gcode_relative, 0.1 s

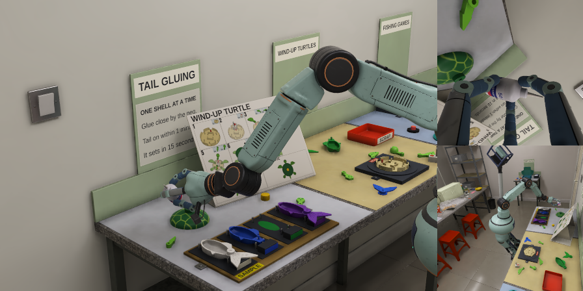R 678 276 136, 92 -13 -38, 40 23 89, 40, tips 0 -29 147, 21 12 146, -26 16 147. Base. Camera -163 1538 823, 45 -82 -34, -88 -47 -3

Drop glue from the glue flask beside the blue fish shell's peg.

G91 G1 X7.8 Y2.0 Z0.3 A3.9 B0.0 C-1.2 S24.8
